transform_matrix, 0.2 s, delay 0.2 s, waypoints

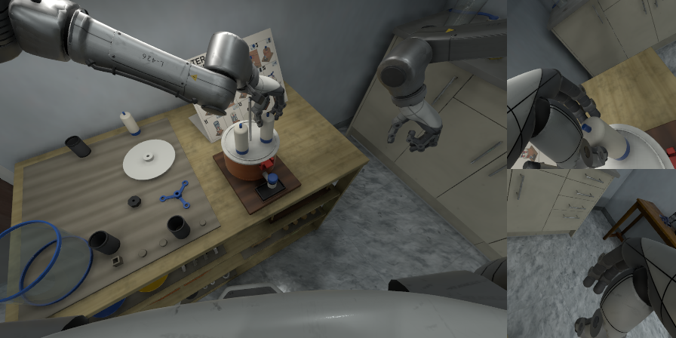R 490 -466 205, 0 0 -100, -51 -86 0, 42, tips 14 22 134, 26 79 135, 7 80 135, -11 44 71. L 590 -96 233, -1 0 -100, -59 81 0, 36, tips 14 -24 134, 26 -76 135, 7 -76 135, -11 -44 65. Base. Head -6 55. Camera 127 -9 666, 56 -6 -83, -10 -100 0
right matrix: 0.863 -0.506 -0.005 0.490 -0.506 -0.863 0.000 -0.466 -0.004 0.003 -1.000 0.205; gripper: 0.042; thumb: 0.014 0.022 0.134; index: 0.026 0.079 0.135; middle: 0.007 0.080 0.135; ring: -0.011 0.044 0.071
left matrix: -0.809 -0.587 -0.006 0.590 -0.587 0.809 0.001 -0.096 0.004 0.004 -1.000 0.233; gripper: 0.036; thumb: 0.014 -0.024 0.134; index: 0.026 -0.076 0.135; middle: 0.007 -0.076 0.135; ring: -0.011 -0.044 0.065
base: 0.000 0.000 0.000
head: -0.099 0.969

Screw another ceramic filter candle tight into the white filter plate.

right matrix: 0.866 -0.500 -0.006 0.490 -0.500 -0.866 -0.007 -0.466 -0.001 0.009 -1.000 0.205; thumb: 0.014 0.021 0.134; middle: 0.006 0.080 0.135
left matrix: -0.168 -0.986 -0.011 0.591 -0.986 0.168 -0.006 -0.096 0.008 0.010 -1.000 0.233; gripper: 0.039; thumb: 0.014 -0.025 0.134; index: 0.025 -0.077 0.135; ring: -0.011 -0.043 0.071
base: 0.000 0.000 0.001
head: -0.100 0.967
